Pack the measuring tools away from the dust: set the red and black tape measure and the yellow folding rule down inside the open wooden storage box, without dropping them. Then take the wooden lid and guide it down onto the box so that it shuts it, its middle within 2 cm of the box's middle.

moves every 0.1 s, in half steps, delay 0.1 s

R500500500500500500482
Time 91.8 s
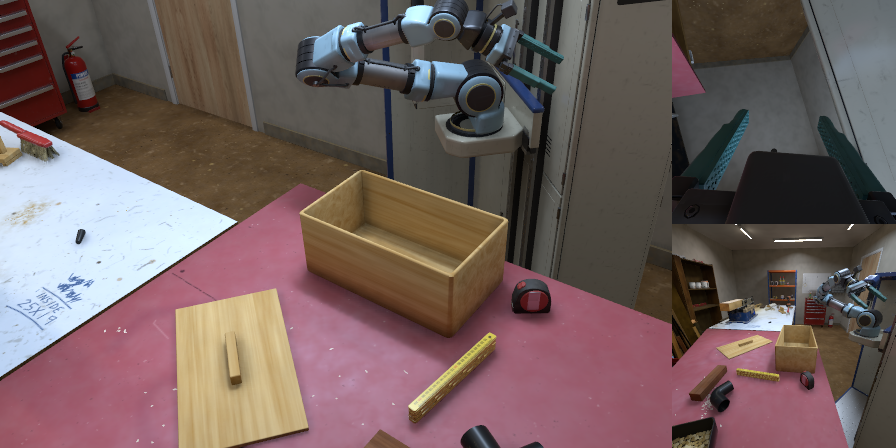C534 R608629558586548481538465585080e483633615

R499510490501498507500
R500528473501494516500
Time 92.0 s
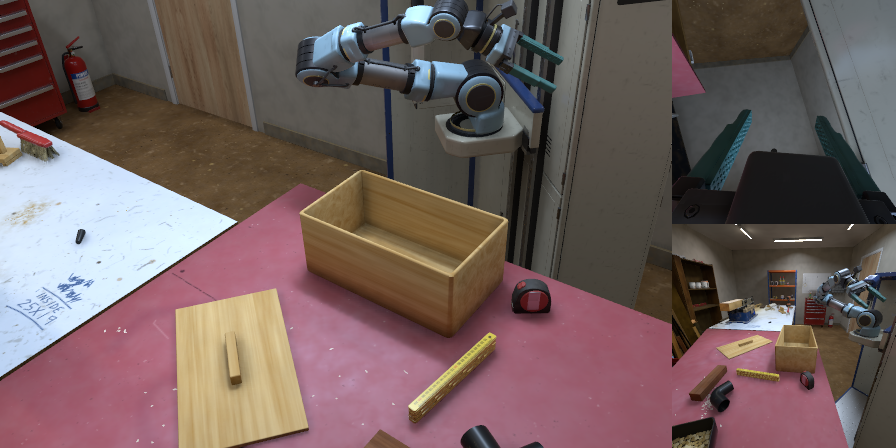C534 R607630557585549482539465585065e483632614

R498548453501490528500
R493564436504488540500
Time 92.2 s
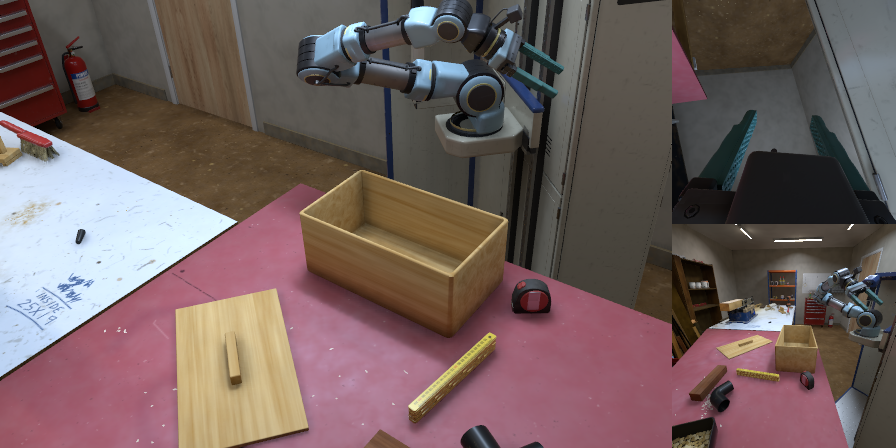C534 R607635552581557485538468587062e485628609

R492572426503484548500
R491574427503484551500
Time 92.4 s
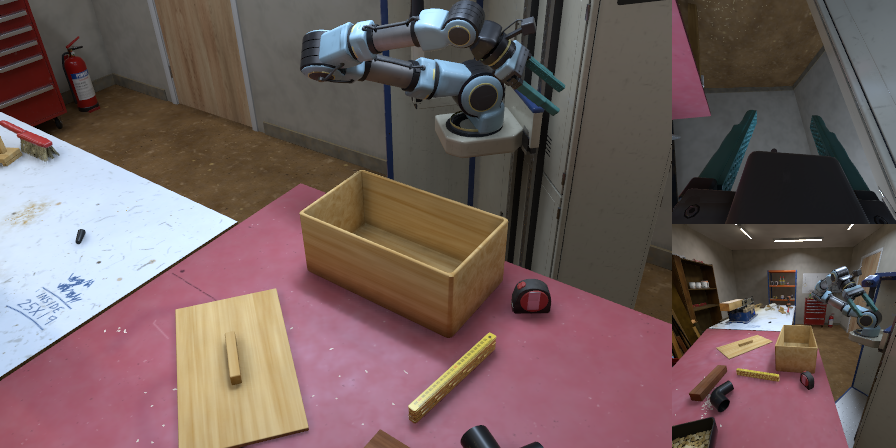C534 R606641546573567489539472588062e487625604

R489574429502484552500
R488570430502484552500
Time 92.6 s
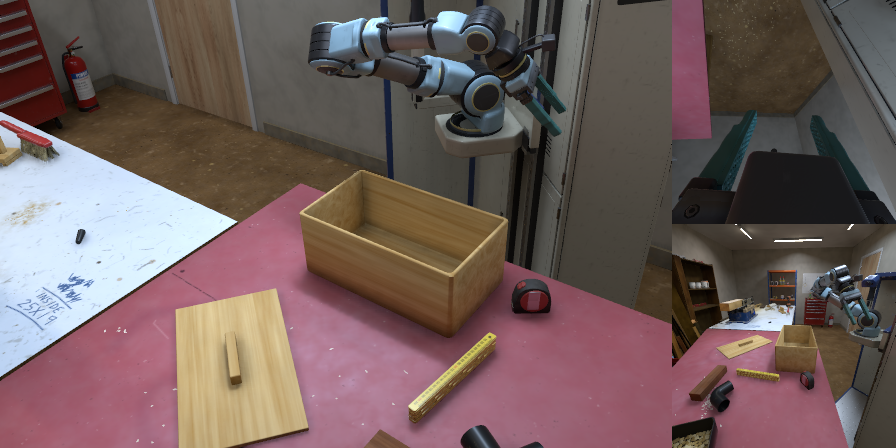C534 R605651537556583496537480591062e496614590

R489568429503482554500
R488566430503484554500
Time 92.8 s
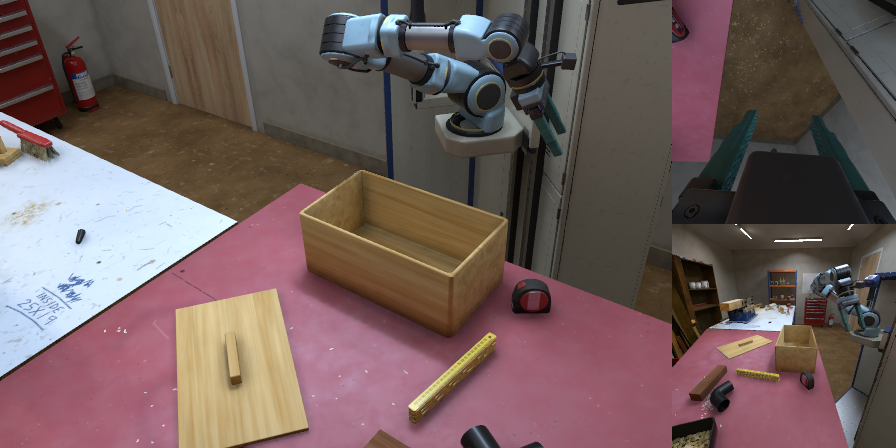C534 R604657531544590499535484592062e501611585

R488566430503484554500
R485564430502484552500
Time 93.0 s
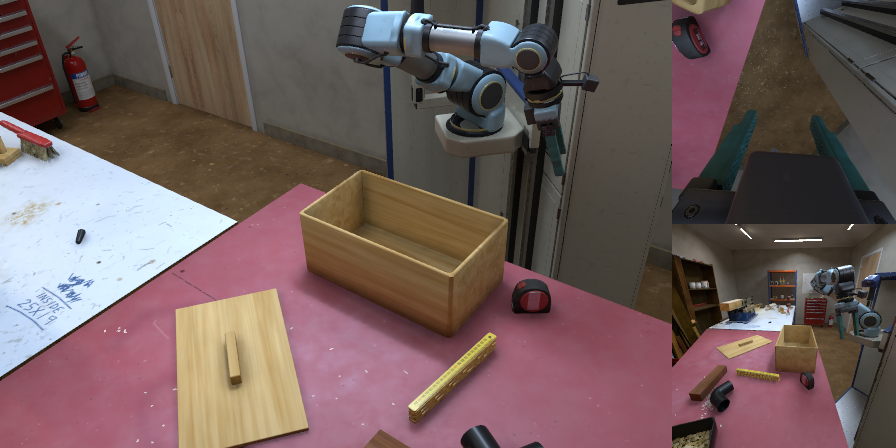C534 R602666522521598504531490595062e515603571

R486562429502482552500
R485562427502482552500
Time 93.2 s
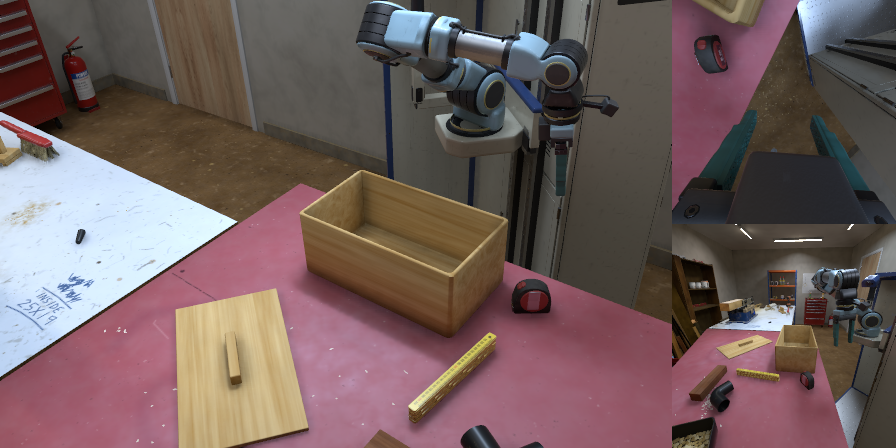C534 R600673514501600506526494596062e526601562

R486564426502482552500
R487564423502482552500
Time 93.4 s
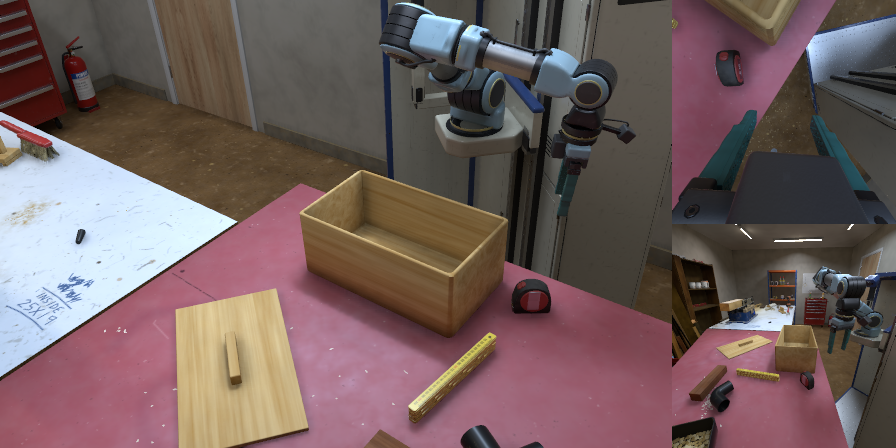C534 R599678508487599506521496598062e532601557

R488564422503484551500
R488564422503484548500
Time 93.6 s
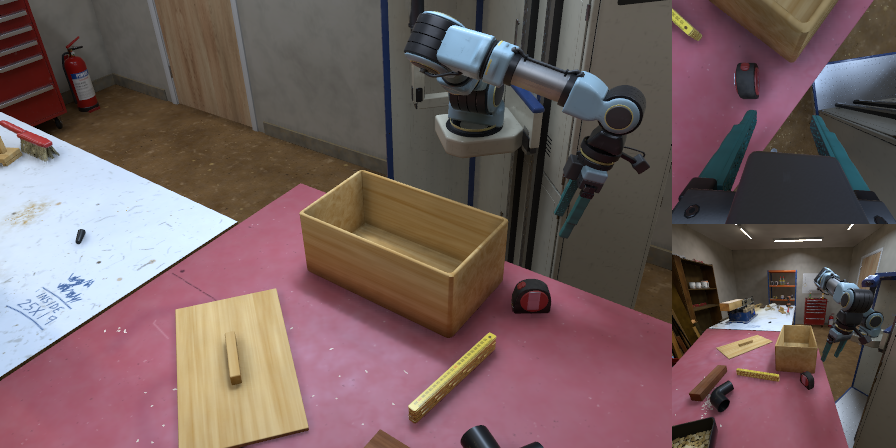C534 R598685499468594506515498599062e544603548

R491558430502486538500
R493550442500490524500
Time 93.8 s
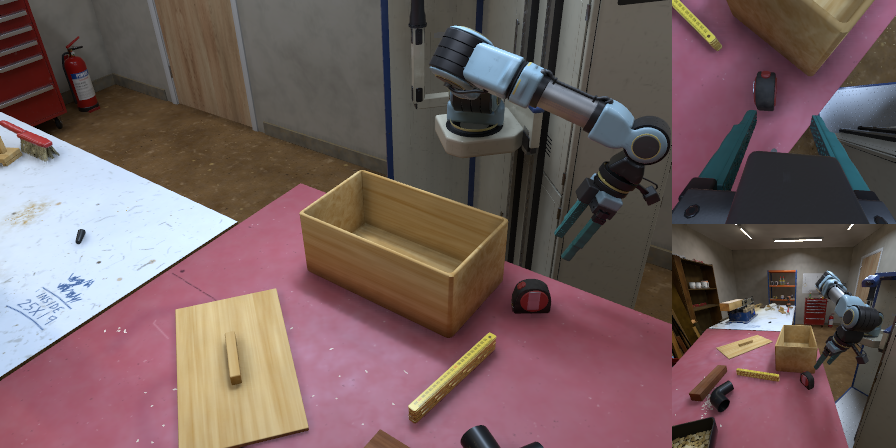C534 R596691491452587506510499599062e555609540

R496532463498496513500
R499514484
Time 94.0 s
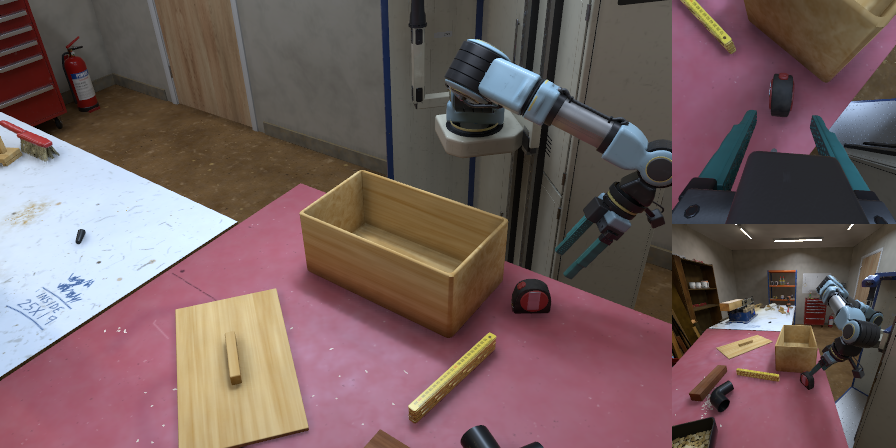C534 R596696485446584505508499600062e562614536

hold
hold
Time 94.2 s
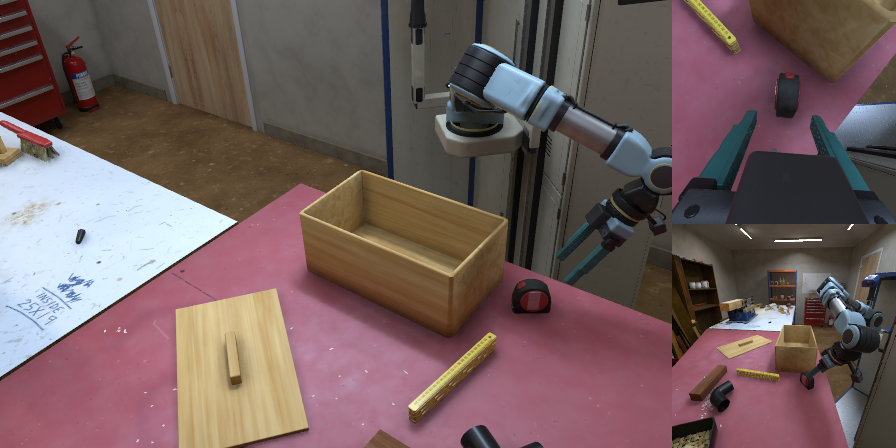C534 R596697484444583504507500600062e564616534

hold
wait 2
R497496503
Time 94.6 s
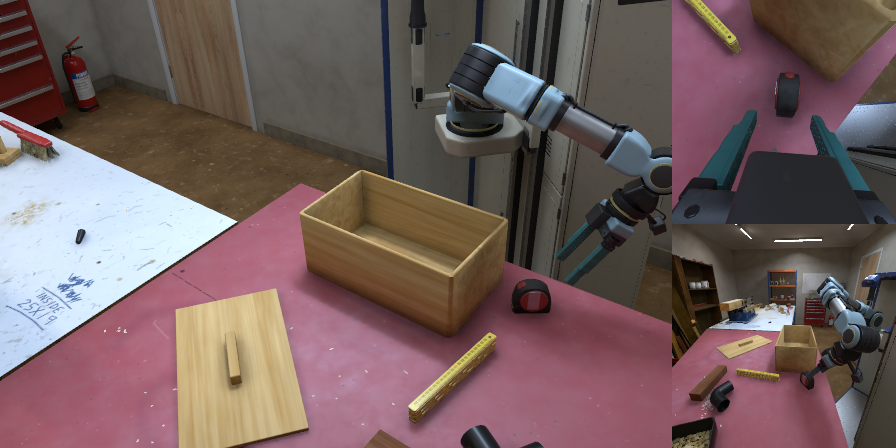C534 R596697484444583504507500600062e564616534

hold
hold
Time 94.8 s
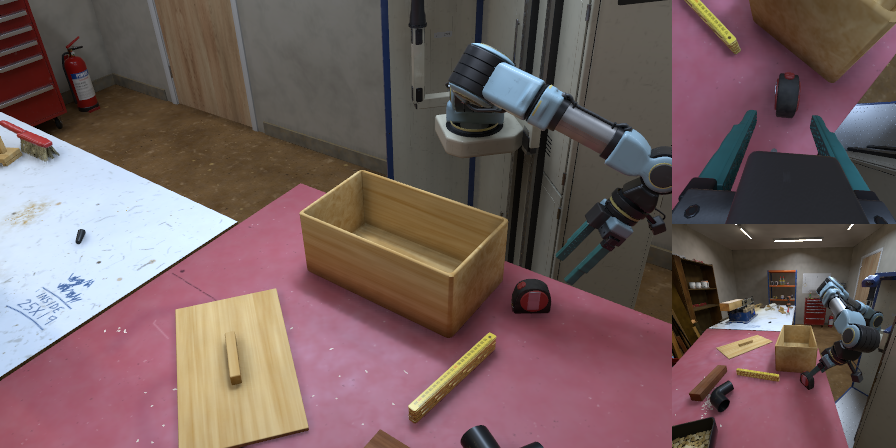C534 R596697485444583504507500600062e563615535

hold
R484516504e482512498
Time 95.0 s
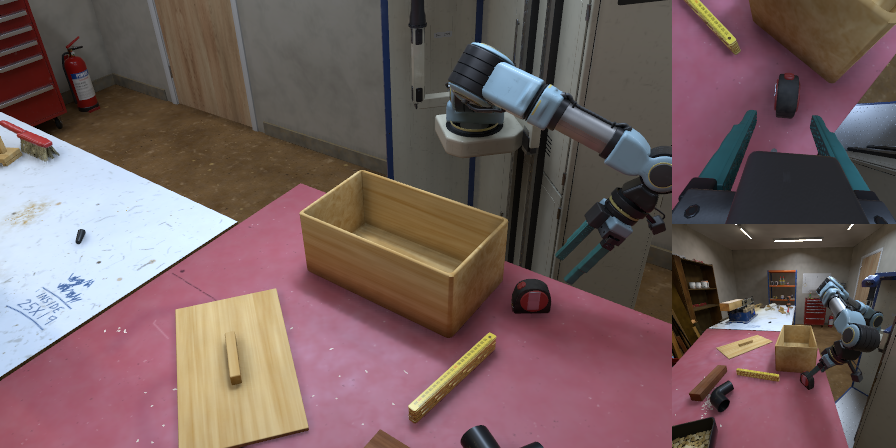C534 R596697485445583504507500600062e563615535

R469534507
R453552508
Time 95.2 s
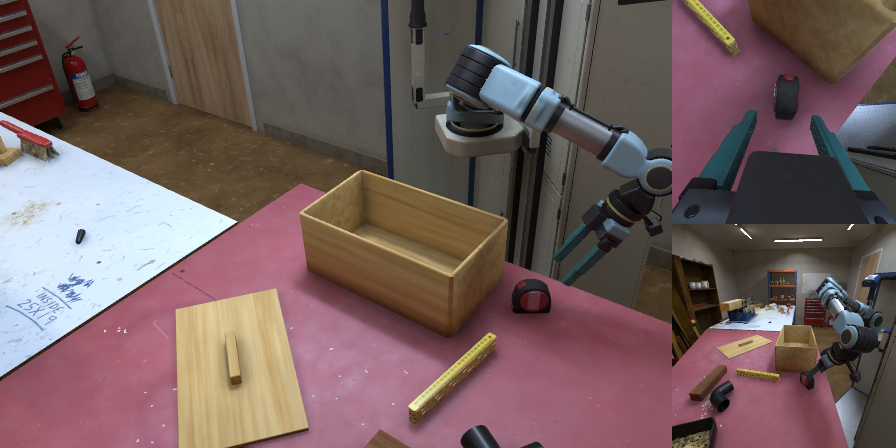C534 R593699485445583504507500600062e562616534

R451560509
R454562506
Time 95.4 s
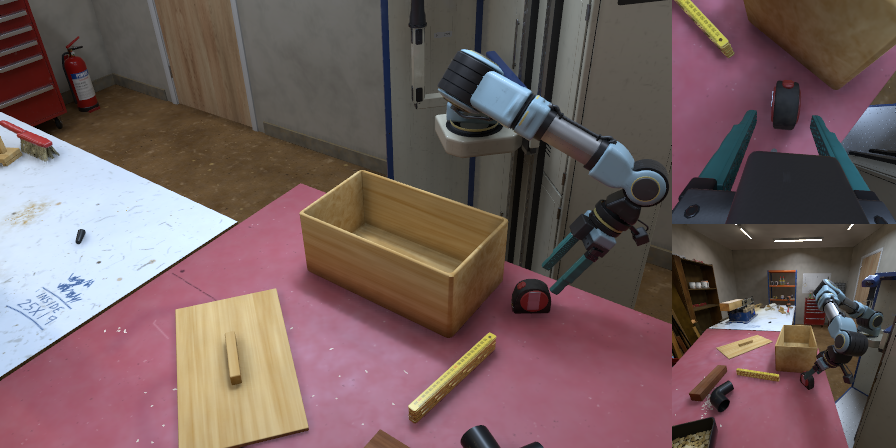C534 R588705486444583504507500600062e558618534

R463552504
R473540503
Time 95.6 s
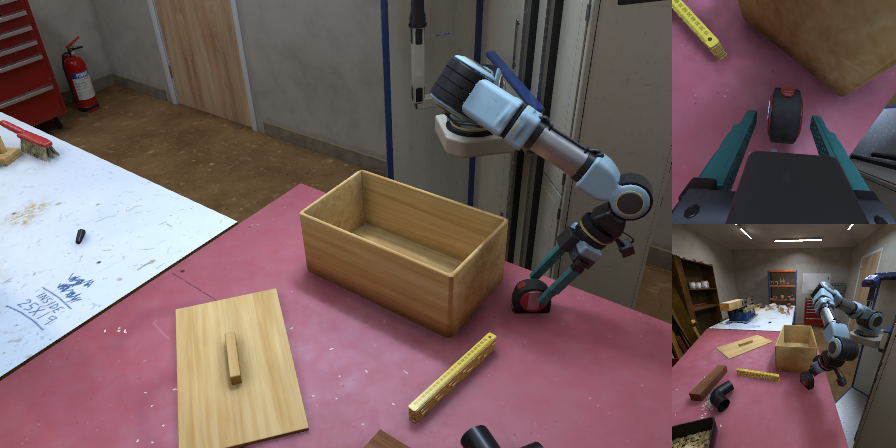C534 R584712486444583504507500600062e555621534

R481524503
R490512501
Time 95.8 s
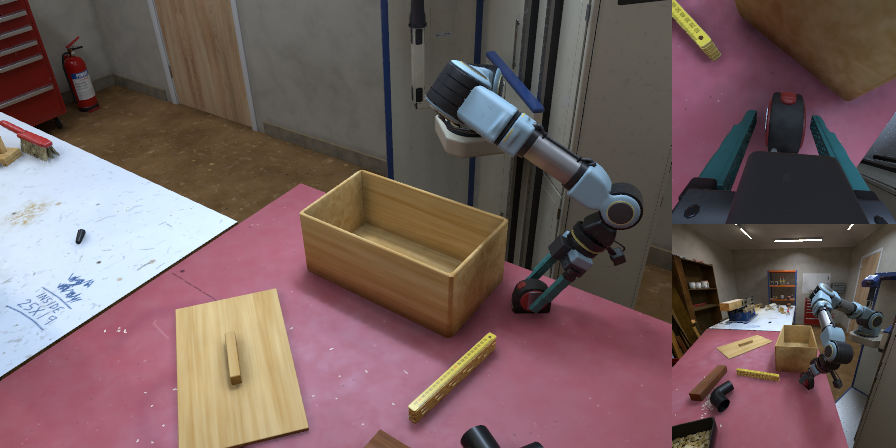C534 R581716486444583504507500600062e553623534

R496504501
hold
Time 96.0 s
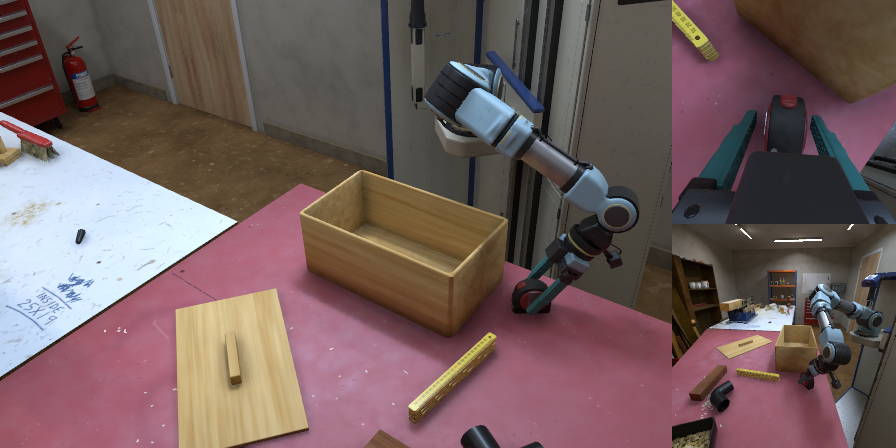C534 R580717486444583504507500600062e552624533

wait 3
R501498501
R503498500
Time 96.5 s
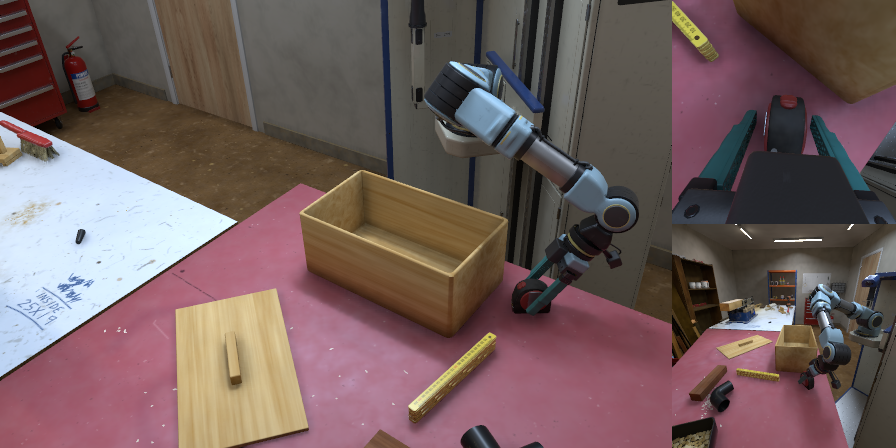C534 R580717487444583504507500600062e552624534

hold
hold
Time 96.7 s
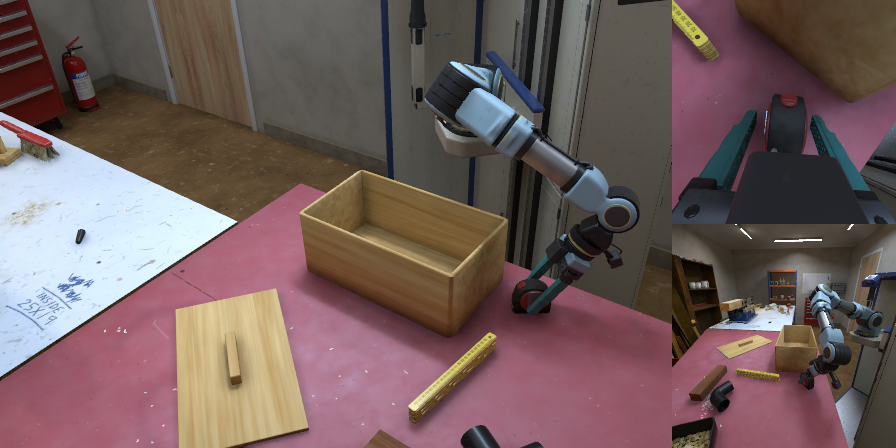C534 R581717486444583504507500600062e552624533

hold
R499498501499500499460
R499498501499500499460
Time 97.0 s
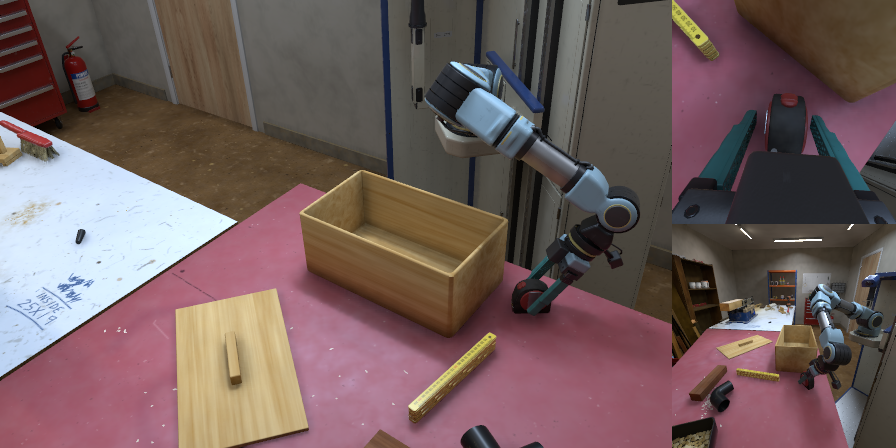C534 R581717486445583504507500600059e552624534

R500498503500500500460
R501498501500500500460
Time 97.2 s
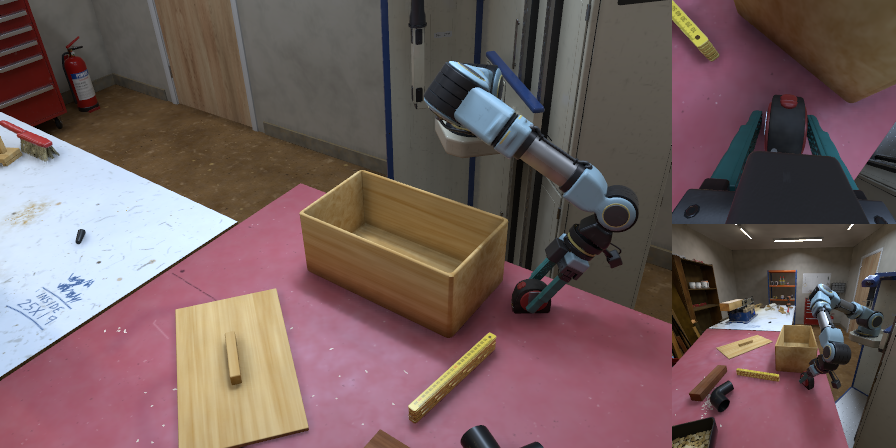C534 R581717486445583504507500600041e552623534

R500498500500500500460
hold
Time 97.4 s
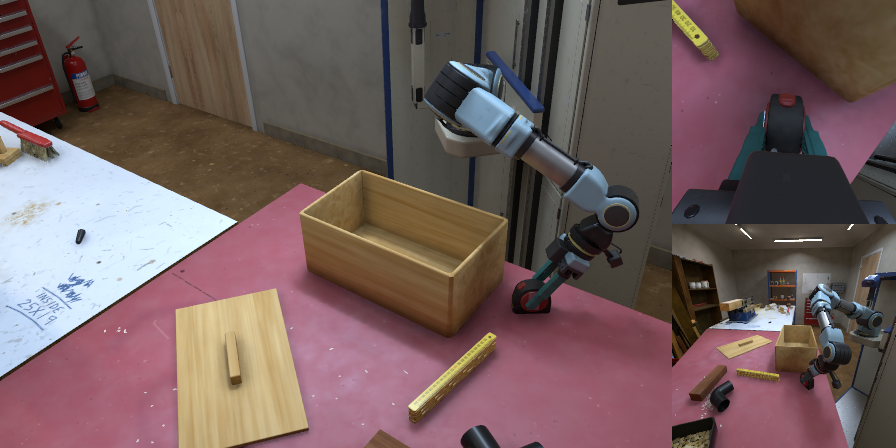C534 R581717486445583504507500600032e552623534

hold
hold
R500488503
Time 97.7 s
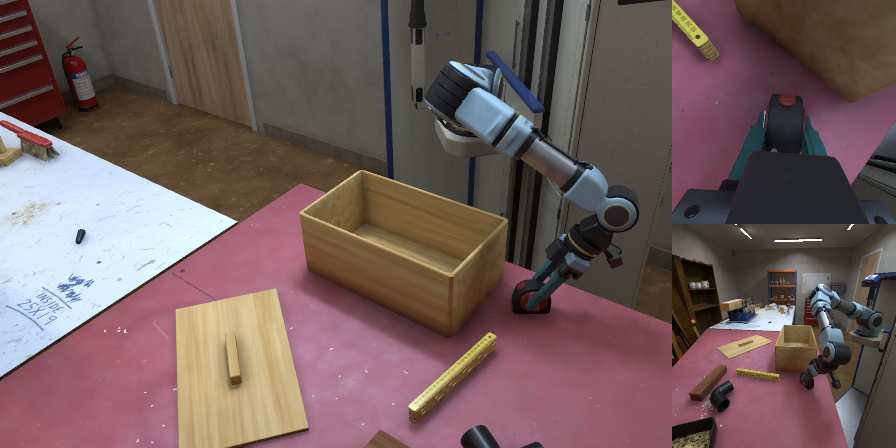C534 R581717486445583504507500600032e552624534

R500468503
R499440501500502500500
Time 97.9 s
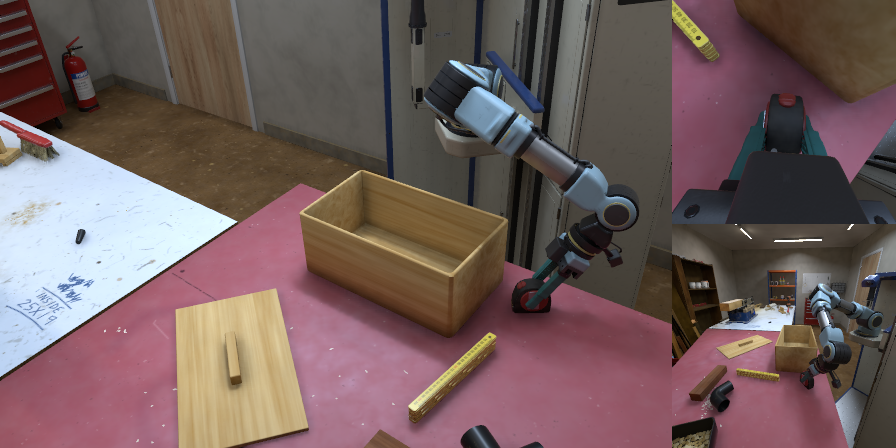C534 R581714487445583504507500600032e552622534

R499414501500506500500
R498400504500510500500
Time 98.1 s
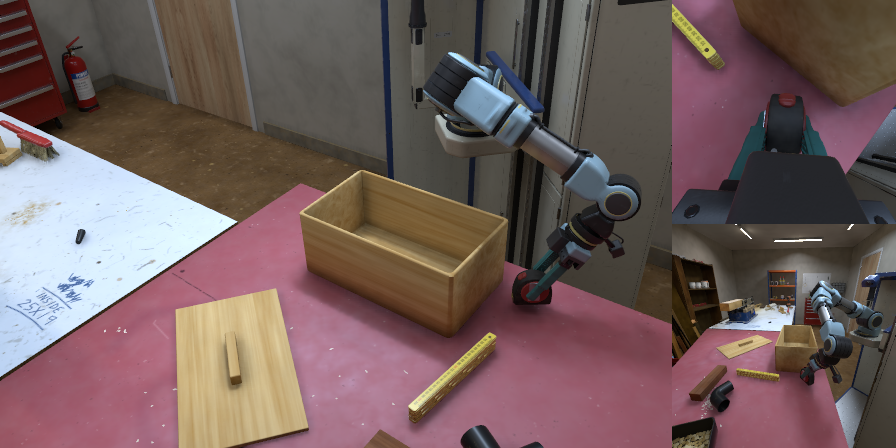C534 R580708487445583505508500600032e552620535

R495394507501512501500e499454525
R491392508501514501500e501452528
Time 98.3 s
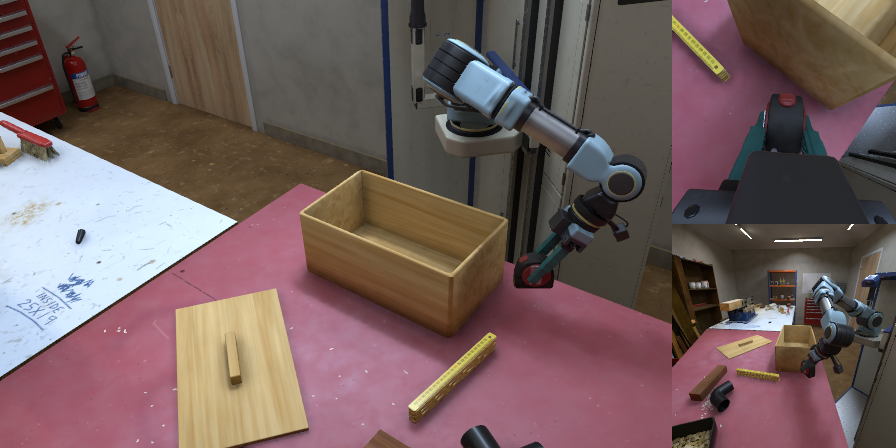C534 R580697487445584507512500599032e552614538

R487392512501514501500e514434539
R481394518500514500500e513430545
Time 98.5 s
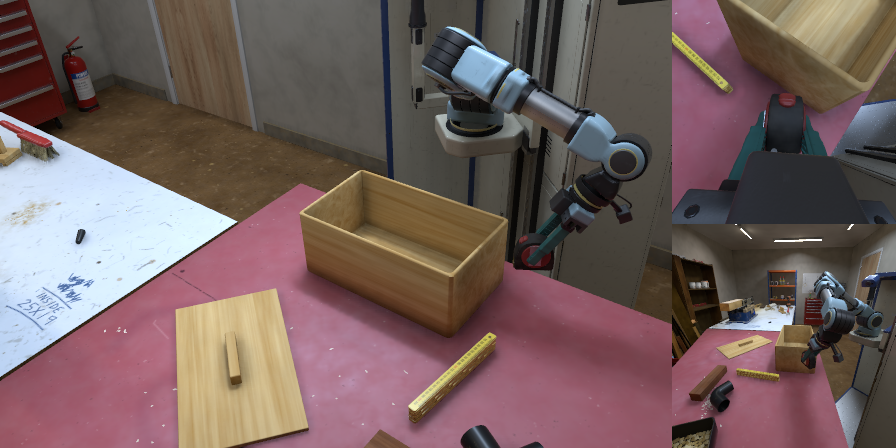C534 R579683488446583511519499598032e553605543

R473400524499516501500e509430551
R454418536500518500500e499434558
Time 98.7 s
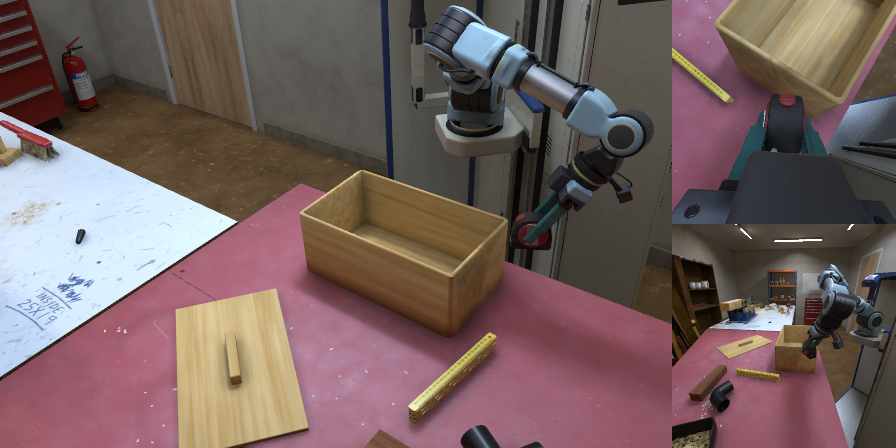C534 R577675490447584513523500597032e553601546

R435446551501518501500e479444563
R419474560501518501500
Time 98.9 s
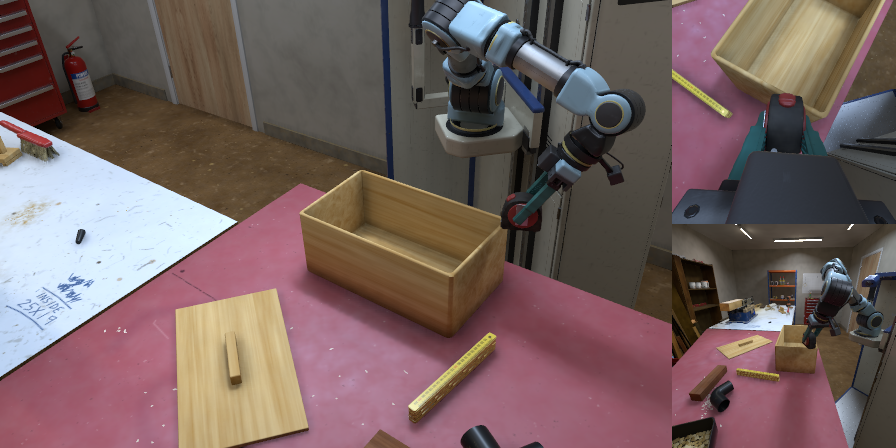C534 R572667494448584516529500596032e553594552

R416490563500518500500
R416498565500518500500
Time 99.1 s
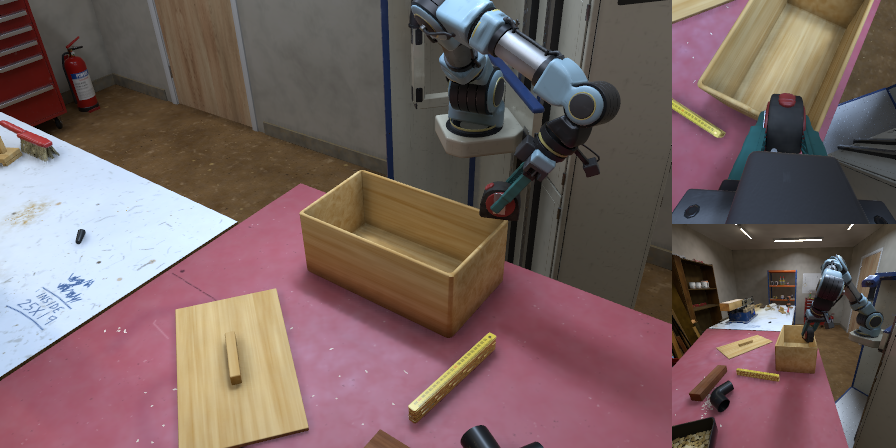C534 R560666502449584520537500593032e546587562

R416502565500518500500
R415504564501518501500
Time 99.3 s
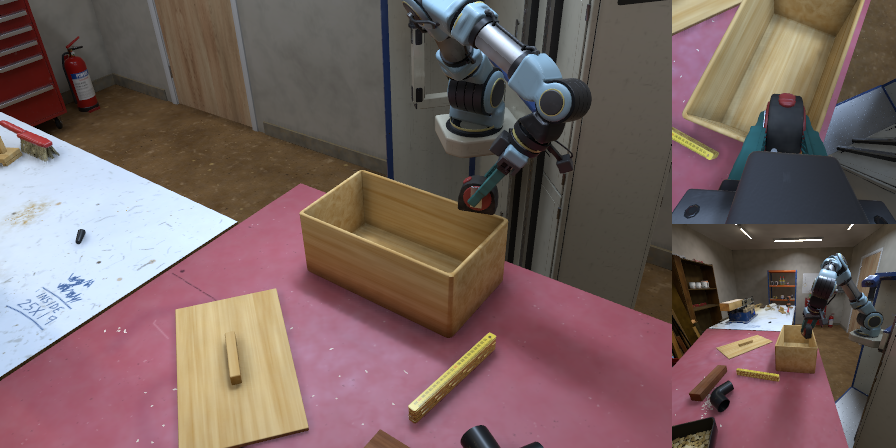C534 R551666509450584524543500590032e542584569

R416504565501518501500
R416504565500518500500
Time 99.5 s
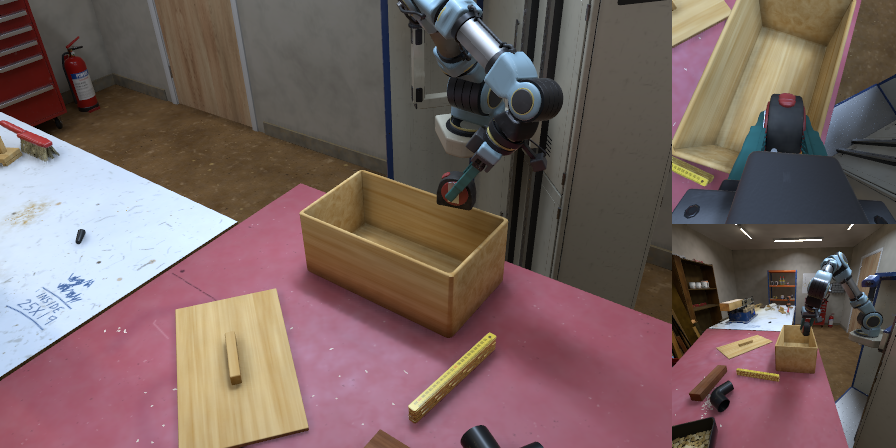C534 R544667514451583527548500588032e540583573

R415504564500518500500
R415504564500516500500
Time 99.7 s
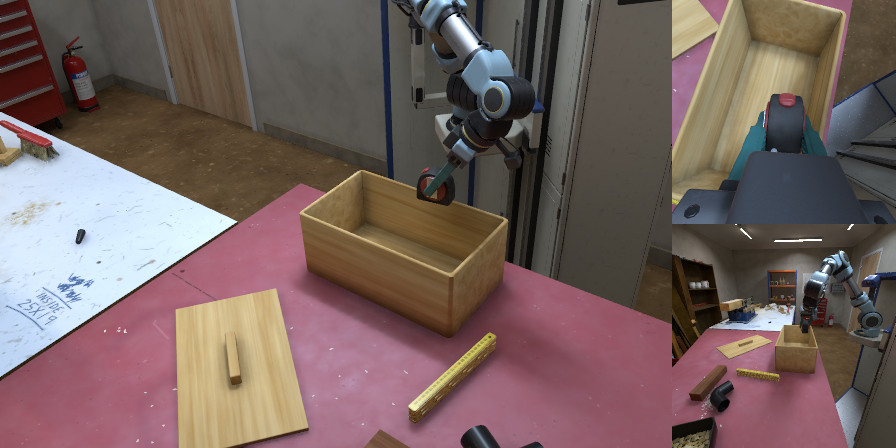C534 R535667521454584529553500584032e538580579

R416504565500514500500
R416504565500514500500
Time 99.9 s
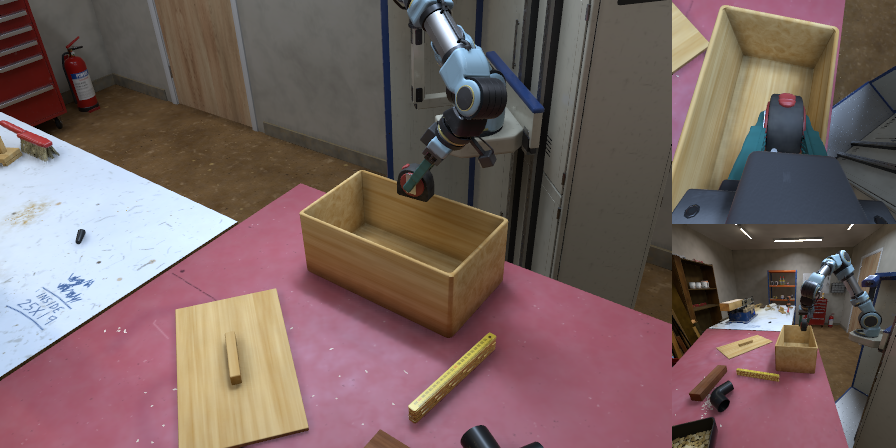C534 R526668528455584532558500581032e535578586

R416504563501512501500
R424504556501510501500
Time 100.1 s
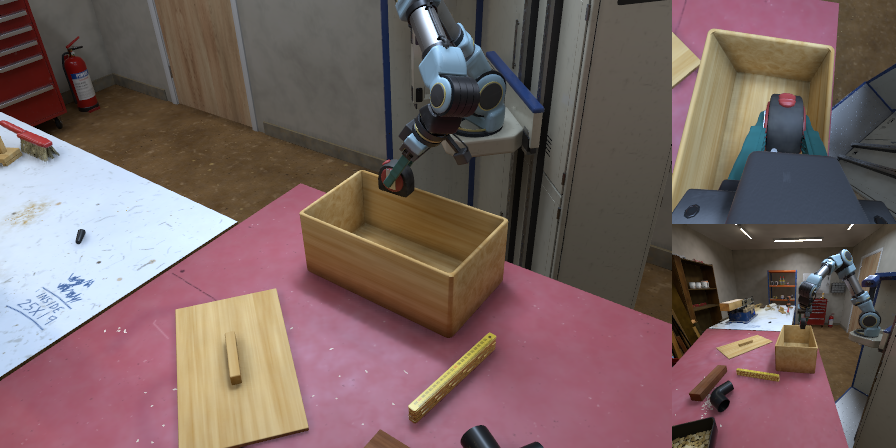C534 R517669535457584534562500578032e534576592

R437502547e485496538
R458500531
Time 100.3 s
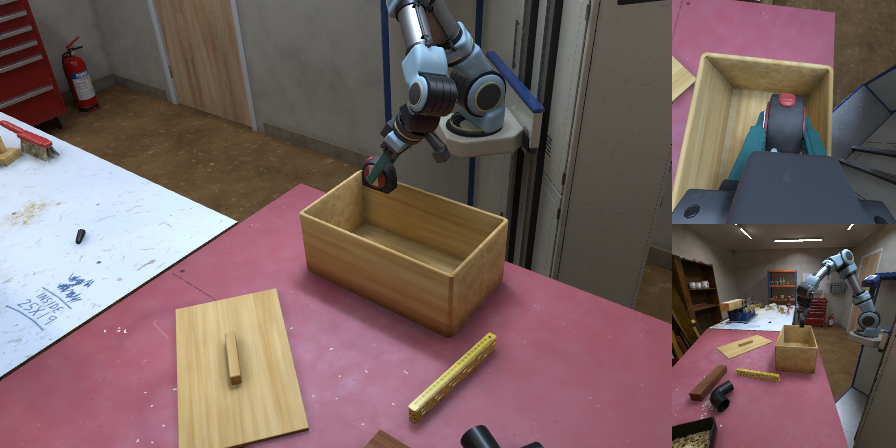C534 R509670541458583536565500576032e533575597

R482498513
hold
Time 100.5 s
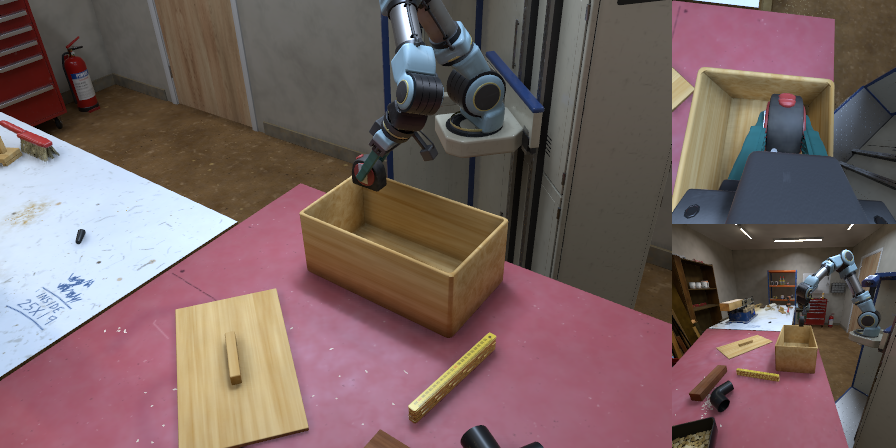C534 R505670544458583536565500576032e531575600

hold
R501522501500502500500
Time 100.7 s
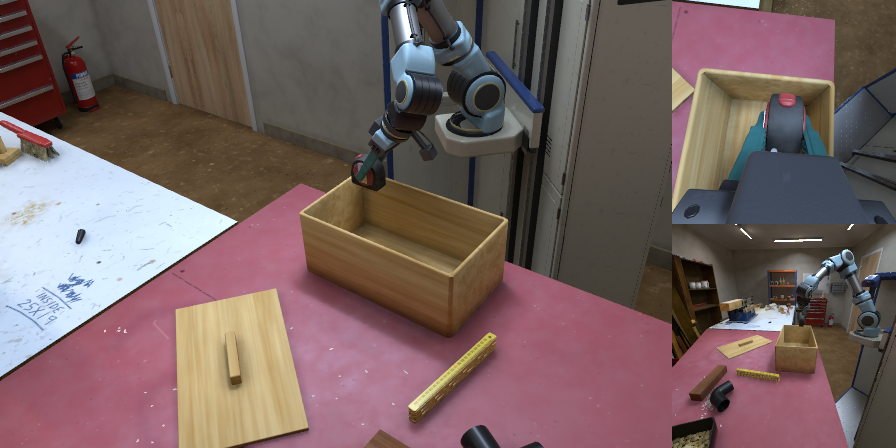C534 R505670544458583536565500576032e531575601

R501552501
R499576501
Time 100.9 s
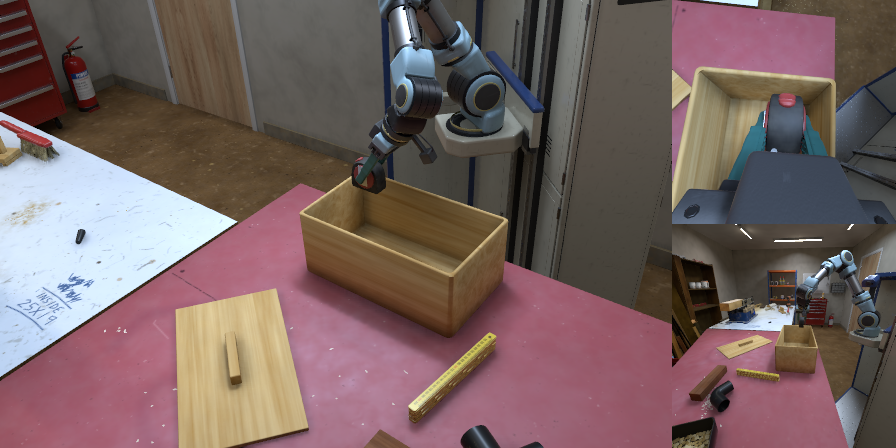C534 R505675544458583537566500575032e529577599

R500588500
R501596501
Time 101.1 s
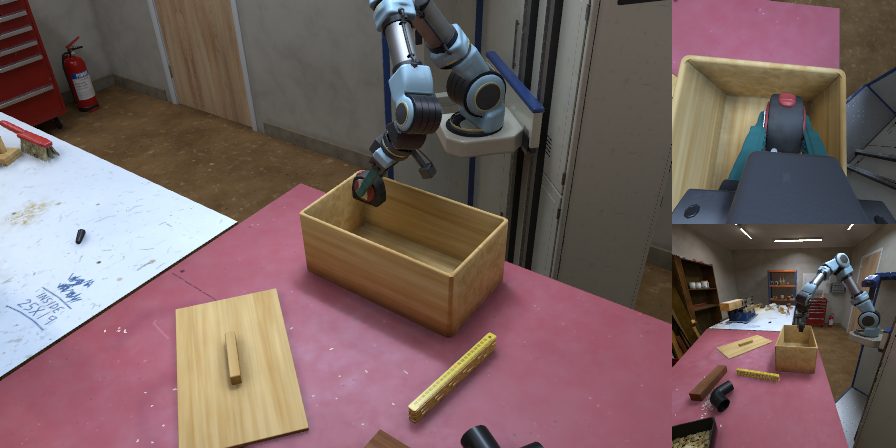C534 R505683544458583537566500575032e527579597

R501596501
R501594501e457552461
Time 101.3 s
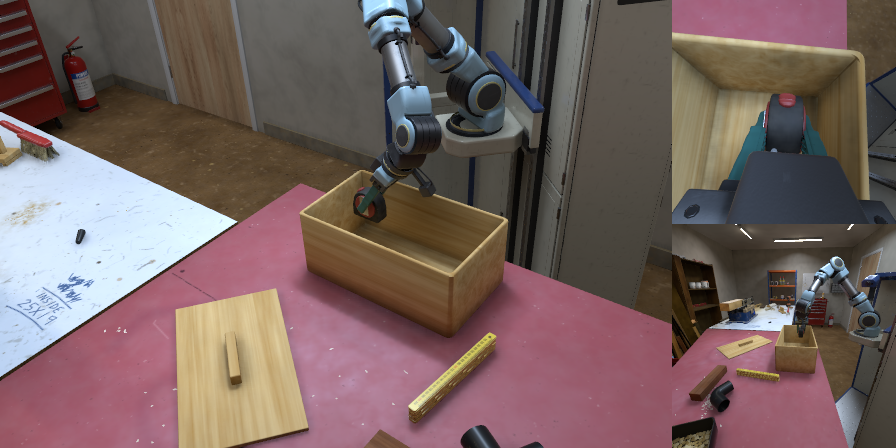C534 R505696544458583537566500575032e520586590

R501586501e461552466
R501568501
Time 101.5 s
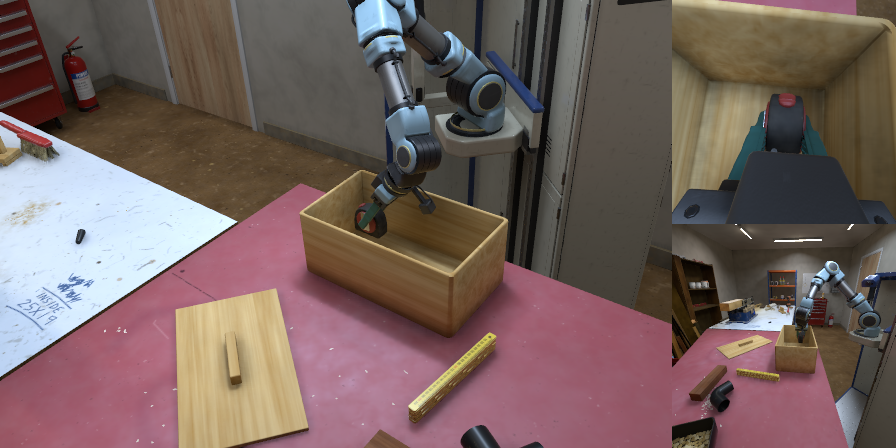C534 R505704544458583537566500576032e518589588

R501548501
R501528501
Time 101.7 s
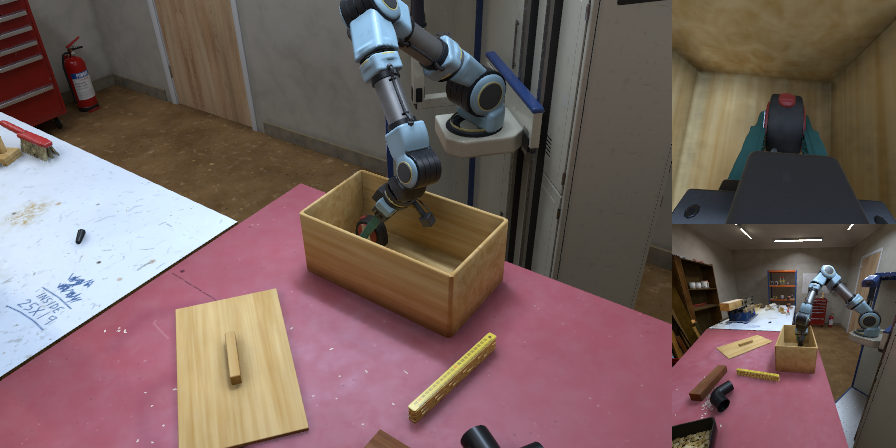C534 R505711544458583537565500576032e514595584

R503518500
R500508500
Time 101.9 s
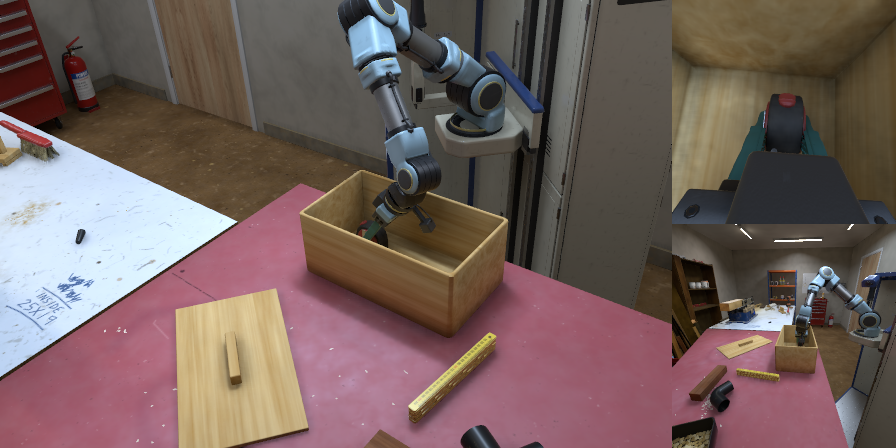C534 R505714544458583537565500576032e513597582

hold
R499502501500500500500
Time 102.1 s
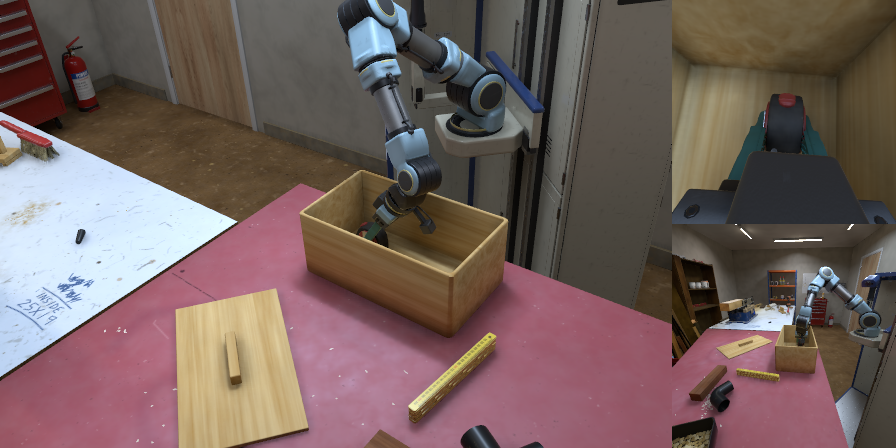C534 R505714544458583536565500576032e513597582

hold
R500502503500500500516
hold
